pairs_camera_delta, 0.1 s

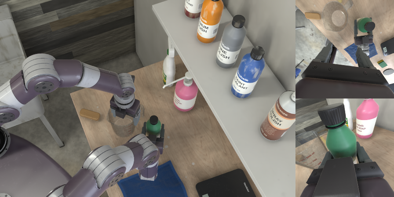R 26 121 1502, 11 -70 71, 99 11 -4, 64. L -81 68 1318, -2 49 87, 91 36 -19, 75. Camera 1476, 0 -49 -87

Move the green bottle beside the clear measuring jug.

R: position x=-21 y=+19 z=-20 rotation rx=+0.4 ry=+0.5 rz=+0.6 grip=-10 | L: position x=+16 y=+18 z=+9 rotation rx=+0.1 ry=+1.5 rz=+2.1
